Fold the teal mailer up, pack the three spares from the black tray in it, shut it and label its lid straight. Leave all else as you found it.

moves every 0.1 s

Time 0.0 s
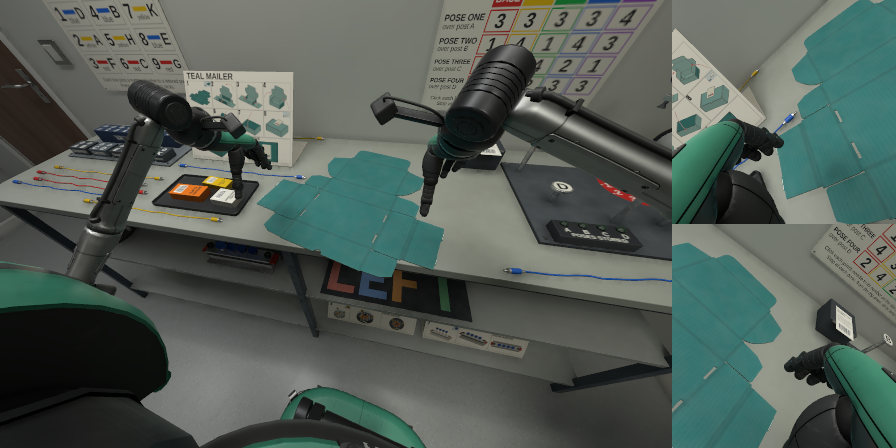C547 R541569333500600500533500594096t515488623i521606624m504606625r487607622l472604602e601545261 L449577357500600499467499406096t515512623i521394624m504394625r487393622l472396602e400577278 E520541

hold
Lm500502500
Li498500500m500519499r500511501l500502501
Li496500500m500544485r500542494l502524507
Li495500500m502554462r502563467l506554496
Lm502539457r503549448l507560468
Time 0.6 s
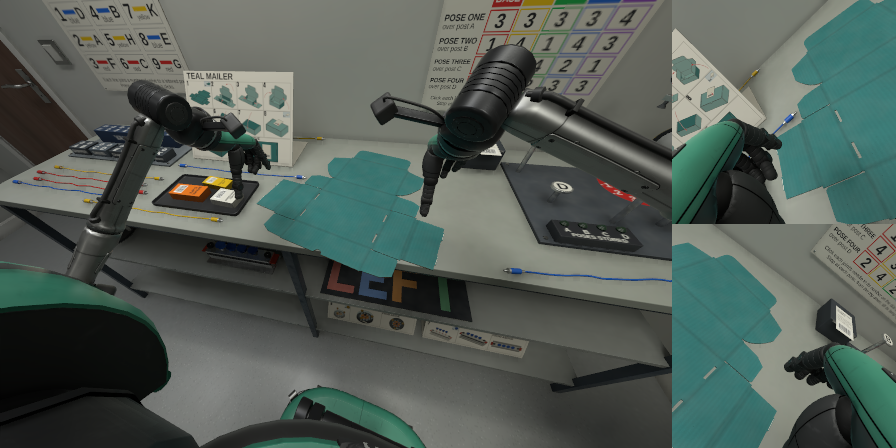C547 R541569333500600500533500594096t515488623i521606624m504606625r487607622l472604602e601545261 L449577357500600499467499406080t515512623i517394624m504441608r488440612l474425609e400577278 E520541

Li498500500m502516471r502521458l505536455
Ll501510466
Lm500501494
Lm500500495r500500498l500498495
Rm500498500 Lr500500498l500499497
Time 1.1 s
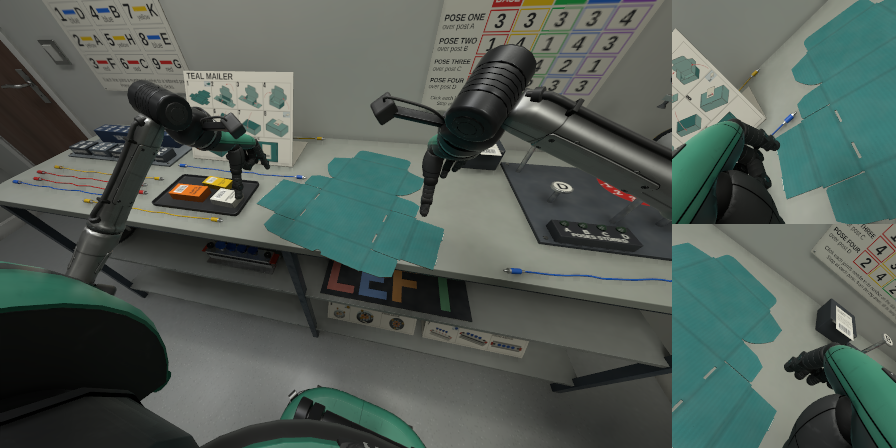C547 R541569333500600500533500594096t515488623i521606624m504606625r487607622l472604602e601545261 L449577357500600499467499406072t515512623i515394624m506457576r490461570l478461562e400577278 E520541

Ri498500500m500481499r500489501l500498501 Lr500500498l501500498
Ri496500500m500456485r500458494l502476507 Lr500500498
Ri495500500m502446462r502437467l506446496
Rm502461457r503451448l507440468
Ri498500500m502484471r502479458l505464455 Lr500499499
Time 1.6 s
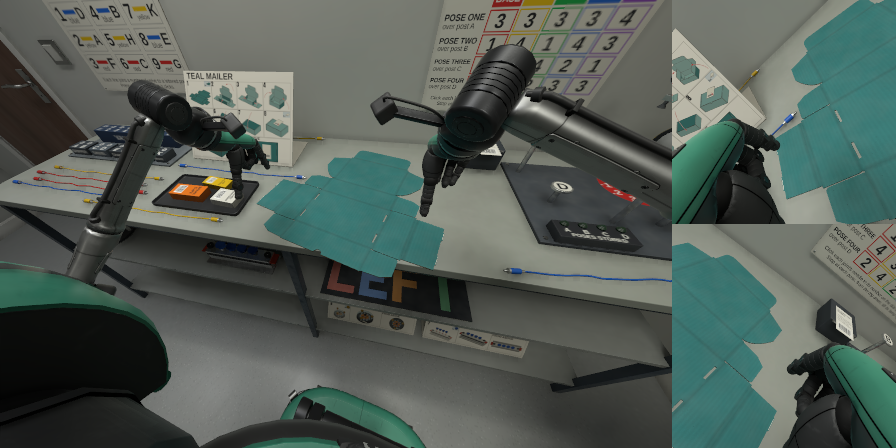C547 R541569333500600500533500594073t515488623i516604624m506547590r489542589l477548596e601545261 L449577357500600499467499406072t515512623i515394624m506456574r490461567l479461560e400577278 E520541

Rl501490466
Rm500499494l500501485
Rm500500495r500500498
Rr500500498l500501497 B500503499
Rr500500498 B499510497
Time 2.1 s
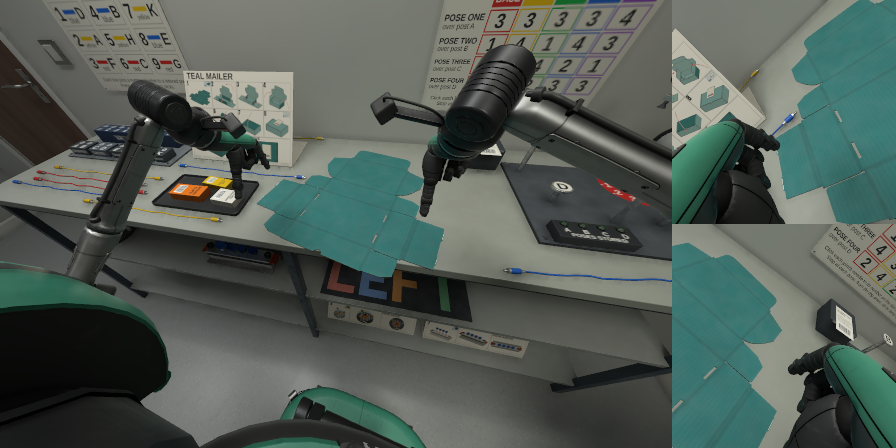C547 R541569333500600500533500594072t515488623i515606624m506544575r490539569l478539560e601545261 L449577357500600499467499406072t515512623i515394624m506456574r490460566l479461560e400577278 E520541

Rr500500498 L499500500 B499519494
B498528491
Rr500501499l501500500 B498537489
Rr500501499 B498545487
R498499500 B498550485
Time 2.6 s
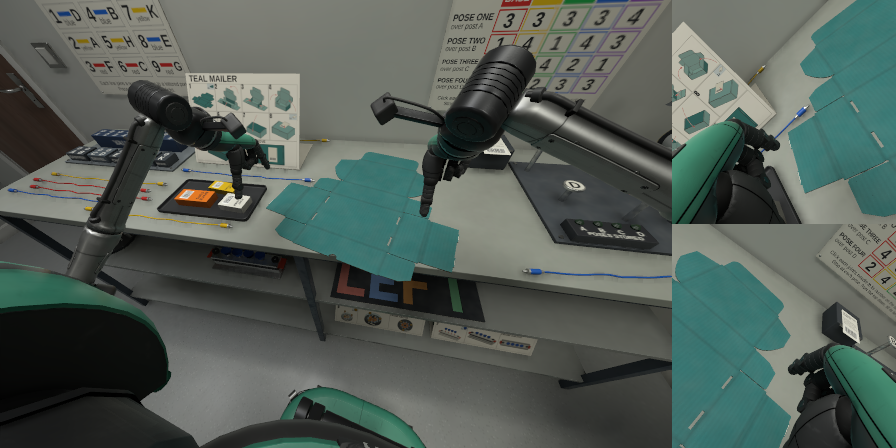C547 R541569333499600500533500594072t515488623i515606624m506544574r490540567l479539559e601545261 L449577357500600499467499406072t515512623i515394624m506456574r490460566l479461560e400577279 E520541

B497553483
B497555483
B498555483
B498553484
B498548486
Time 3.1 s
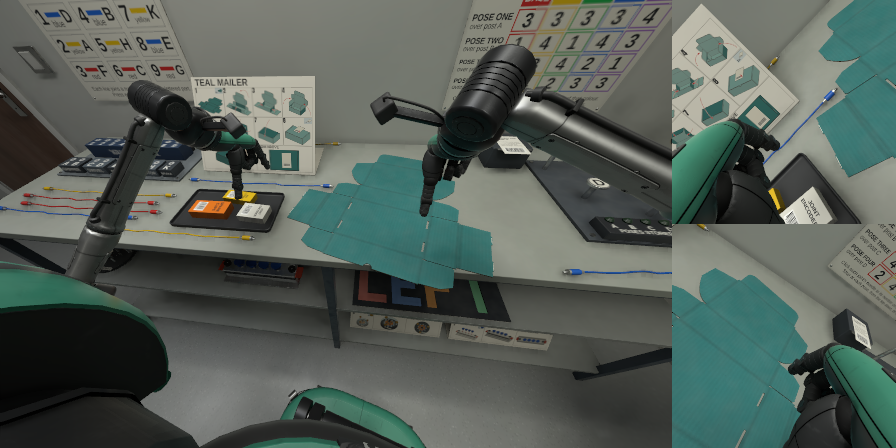C547 R541569333500600500533500594072t515488623i515606624m506544574r490540567l479539559e601545261 L449577357500600499467499406072t515512623i515394624m506456574r490460566l479461560e401577278 E520541

B497542487
B498535489
B498526492
B499516496
hold
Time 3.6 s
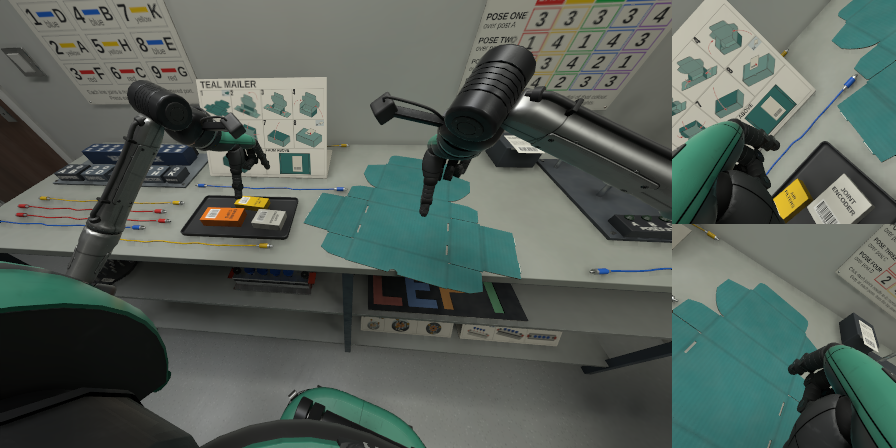C547 R542569333500600500533500594072t515488623i515606624m506544574r490540567l479539559e602545261 L450577357500600499467499406072t515512623i515394624m506456574r490460566l479461560e401577278 E520541

hold
hold
hold
hold
hold
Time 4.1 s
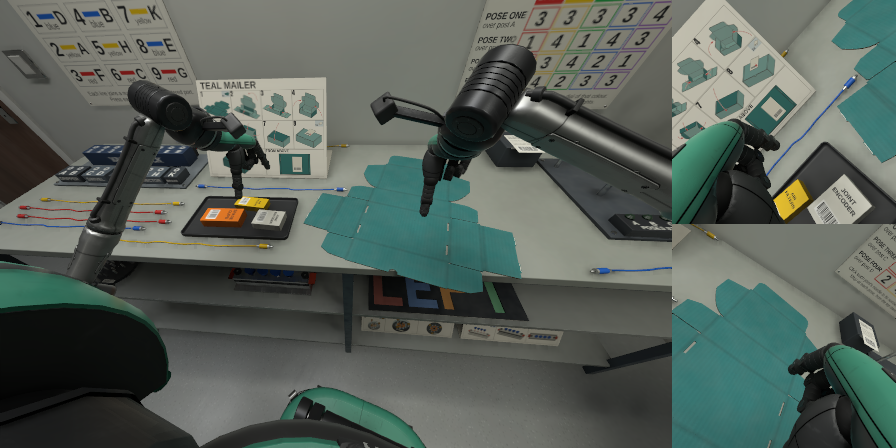C547 R541569333500600500533500594072t515488623i515606624m506544574r490540567l479539559e601545261 L449577357500600499467499406072t515512623i515394624m506456574r490460566l479461560e400577278 E520541

hold
hold
R501501500e499504501 L501501500
R500507500e494524503 L500507500e498504500
R499517500499500500500e489547506 L500516500499500500500e496511501
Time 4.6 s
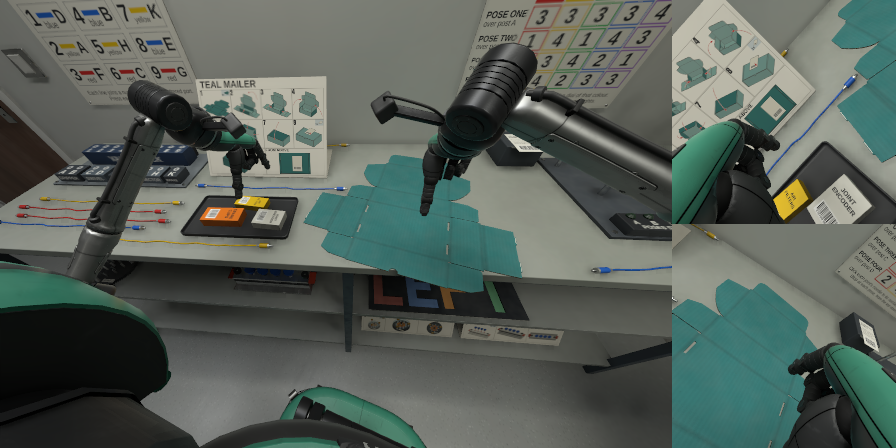C547 R541569333500600500533500594072t515488623i515606624m506544574r490540567l479539559e600547261 L449577357500600499467499406072t515512623i515394624m506456574r490460566l479461560e400576278 E520541

R499524501e486560507 L500523501e495518501
R500524501e484560508 L500524501e496521502
R500517500e483552508 L500517500e496518502
R500508498e482539505 L500506499501500500500e496510502
R500500498501500499500e486522502 L499499498e497501500
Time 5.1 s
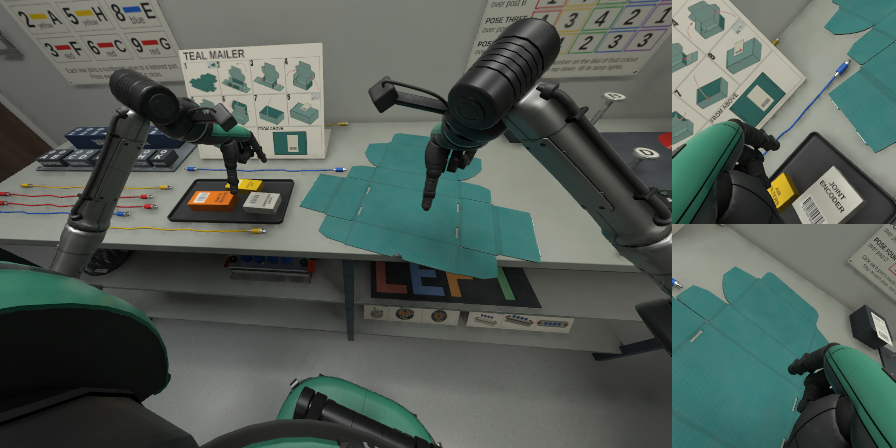C550 R540567328499600499533501594072t515488623i515606624m506544574r490540567l479539559e590563260 L447576352500600499467499406072t515512623i515394624m506456574r490460566l479461560e396573274 E520541

hold
hold
hold
hold
E490497
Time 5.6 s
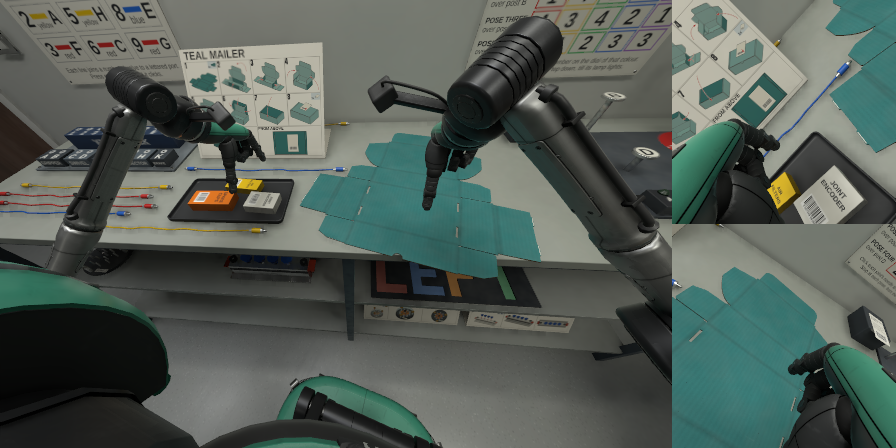C550 R540567328500600500533500594072t515488623i515606624m506544574r490540567l479539559e588565260 L447575352500600499467499405072t515512623i515394624m506456574r490460566l479461560e396573274 E520541

E466491
L500499500 E439484
E424481
E431483
hold
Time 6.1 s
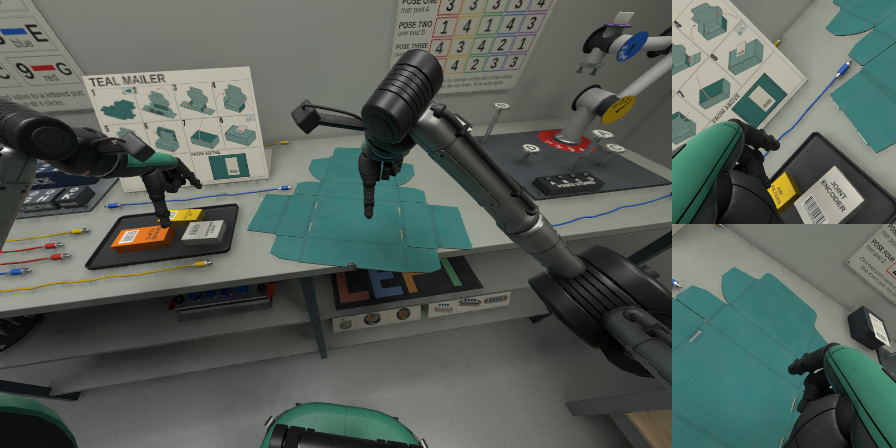C547 R512568333500600500507500600072t515488623i515606624m506544574r490540567l479539559e577566281 L416576332500600499493499400072t515512623i515394624m506456574r490460566l479461560e387574243 E504537

hold
hold
hold
hold
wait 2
R503503496503501500500t500504501i500496501 L517500506501508500500
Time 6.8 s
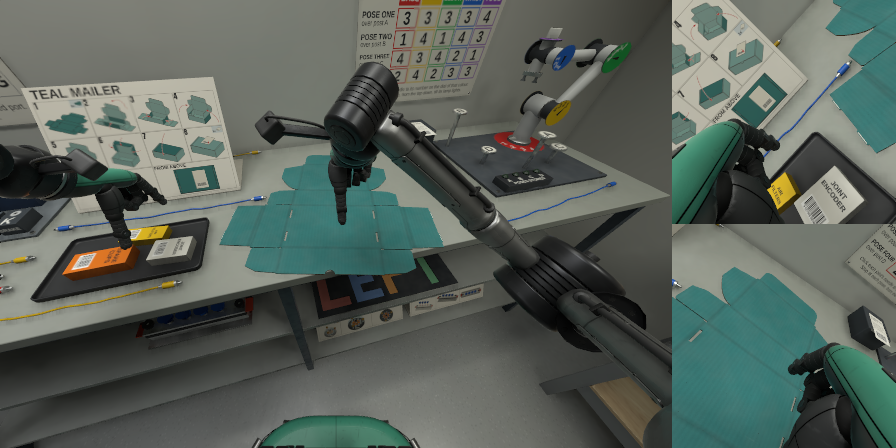C546 R504569334500600500499500600072t515488623i515606624m506544574r490540567l479539559e572567286 L409577325500600499501499400072t515512623i515394624m506456574r490460566l479461560e386574235 E500536

R506506491506503500500t500510502i500491502 L534500512502516501500
R508509489507504499500t500511501i500488501 L542500516502519502500
R508508489507504499500t500511500i500487496 L542499516502519501500
R508508490507504499500t500510495i500489492 L542500516502520501500
R507508489507504499500t500510489i500489485 L542500516502520501500
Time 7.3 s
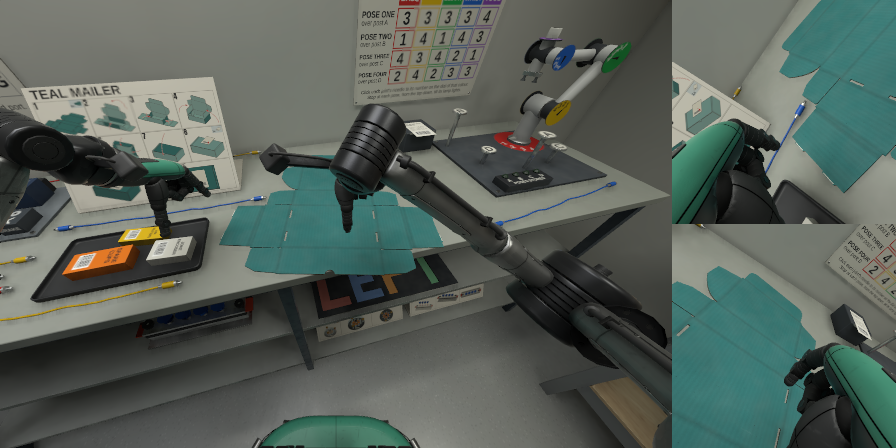C546 R507572329501599512505488599046t515504624i515586621m506544574r490540567l479539559e578571283 L428577333498600502470501405072t515512623i515394624m506456574r490460566l479461560e389573246 E500536

R507508489507504499500t501511483i500496492 L542500516502520501500
R507509489506503499500t500505491i500497493 L542499516503519500500
R508509490506503499500t500503495i500499498 L542499515503519500500
R508509489507504499500t499503501i500494497m500500499r500500499l500500499 L542500515502519501500
R507508489507504499500t500501497i501499497m501500500l500499500 L541500516502520501500
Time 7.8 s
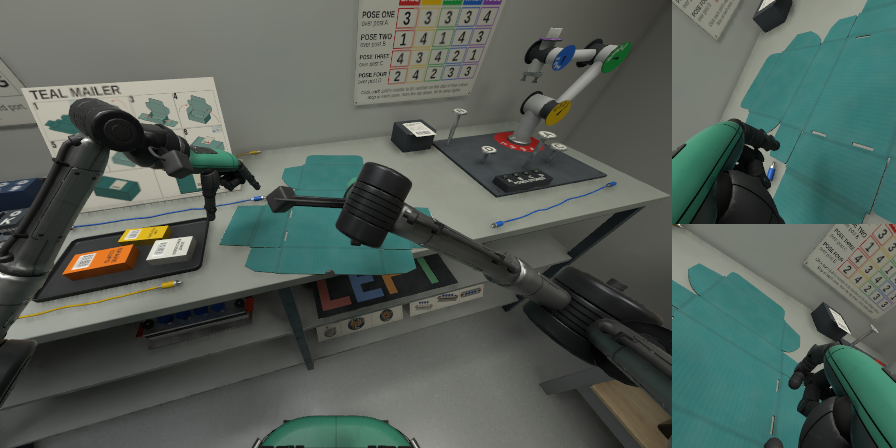C546 R511577324504597524512475596031t516515610i515578610m506544574r490540566l479539559e583574278 L450577341497600506439503421072t515512623i515394624m506456574r490460566l479461560e398574261 E500536

R507509489507504499500t499502500i500497499m500500499l500499500 L541500516503520501500
R507511489507503499500t500507499i501494499m500500497r500500497l500500498 L541499516503519501500
R507512489507503499500t500500499i500501500m500500501r500501500l500501500 L541499515502519501500
R507515489506504499500r500500501l500500501 L541499515502519501500
R507518489506504499500m500500502 L541500516503519500500
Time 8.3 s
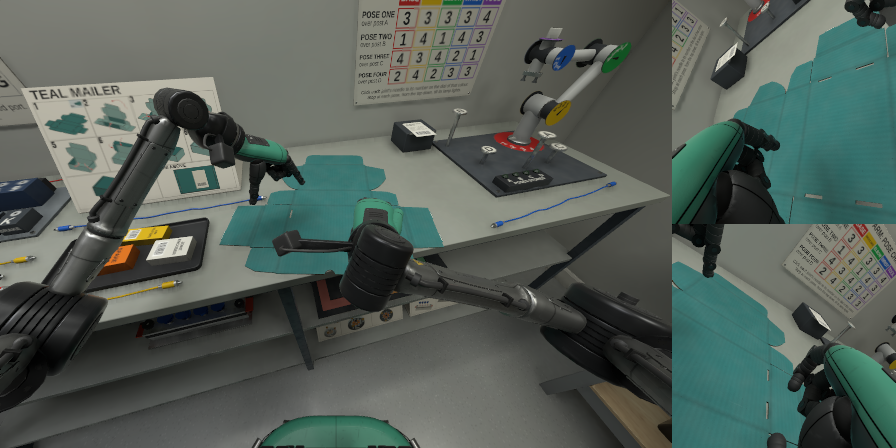C546 R515583319507593536517463591028t516517608i516577608m506544574r490540565l478539559e587577274 L471577350498599510415503447072t515512623i515394624m506456574r490460566l479461560e411572275 E500536

R505520490e509504491 L541502516503519500500
R503521492502501500500e508504492 L539506515502518501500
R501522494e505505492 L532519512502515501500
R500522495 L522531508502510500500
R499513497 L511525504501505500500
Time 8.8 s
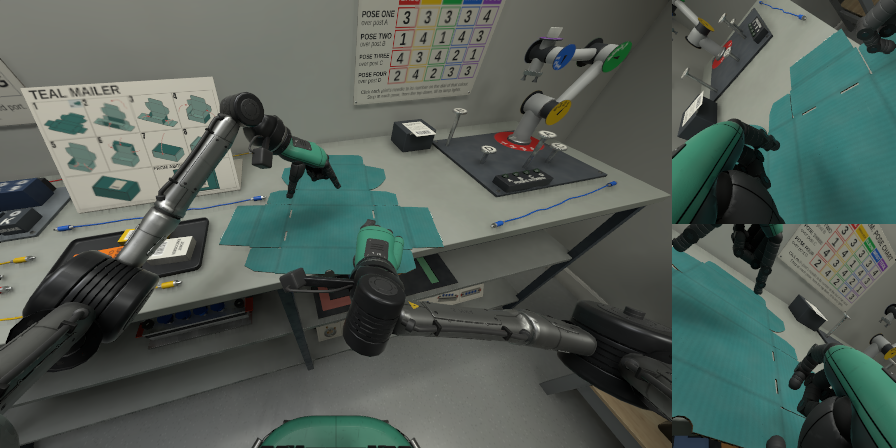C546 R516594315508592539520460589030t516516607i516578608m506544574r490540566l478539560e591579269 L489584357500599513404504474072t515512623i515394624m506456574r490460566l479461560e425570282 E500536

hold
L500500500
R500500500
R501504501 L500503500
R501523503501500499500 L501518502
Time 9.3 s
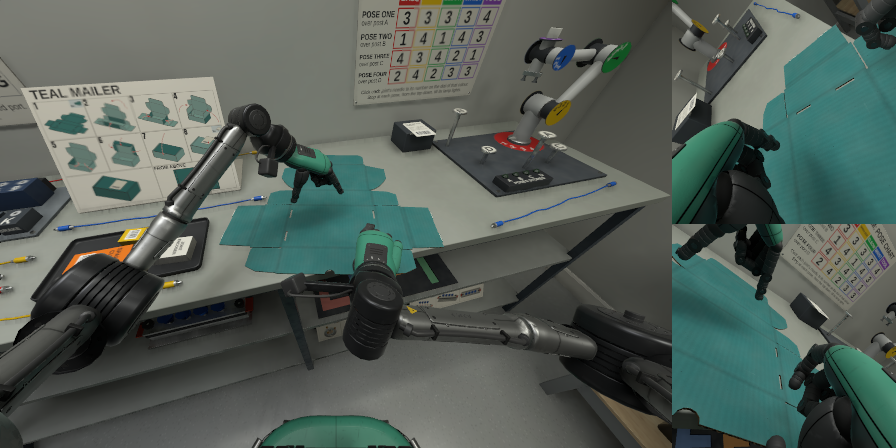C546 R516595315508592539520460589030t516516607i516578608m506544574r490540566l478539560e591580268 L490587358500599514403504475072t515512623i515394624m506456574r490460566l479461560e426571282 E500536

R501539505 L503533503
R500532504 L504533503
L502525502
R500501499 L500519501
L499518499
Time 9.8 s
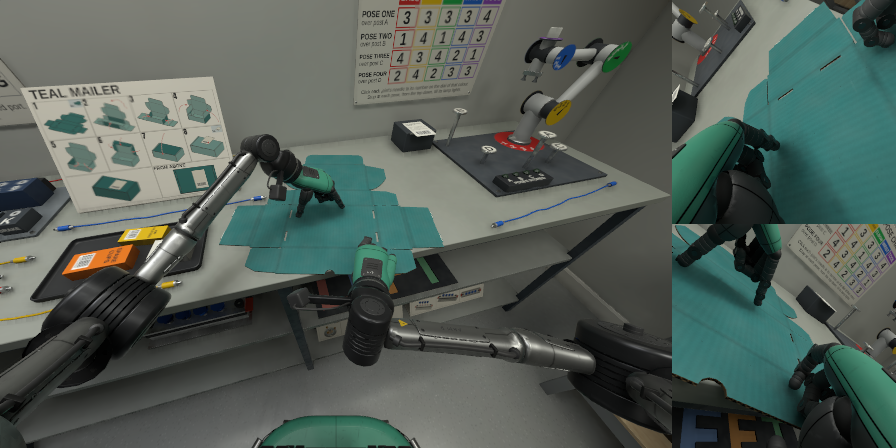C546 R517607317509591540519459589030t516516607i516578608m506544574r490540566l478539560e592582265 L491601359500599514403504475072t515513623i515394624m506456574r490460566l479461560e427576280 E500536

L500511499
L498511500
Lt503497501
L497509501500500498500t504496502
L497509501t504496502
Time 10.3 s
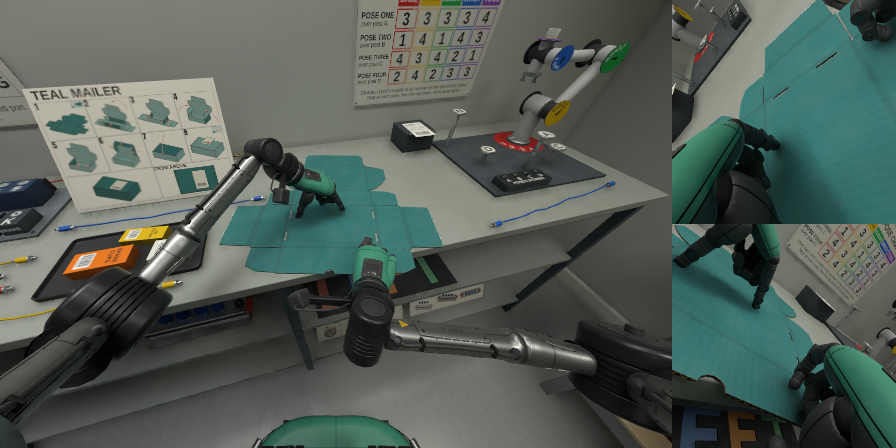C546 R517607317509591540519459589030t516516607i516578608m506544574r490540566l478539560e592582265 L491602359498599514403502475074t513515622i515394624m506456574r490460566l479461560e427576280 E500536

Lt505495502
hold
R499500502e500497504 Lt505495502
R498500503
Lt506494502
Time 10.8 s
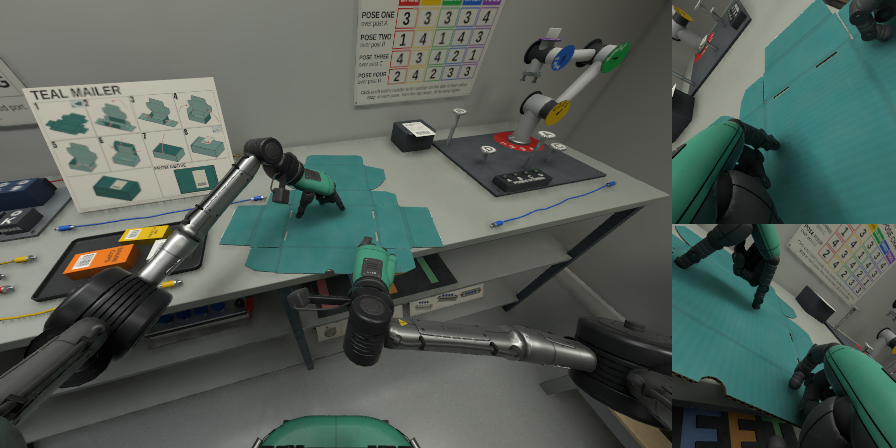C546 R516607317509591540519459589030t516516607i516578608m506544574r490540566l478539560e592582266 L491601359498599514403502475074t513514622i515394624m506456574r490460566l479461560e427576280 E500536

hold
hold
Lt506493502
R499500504 L498512500
R500500509 L498516500t506493503
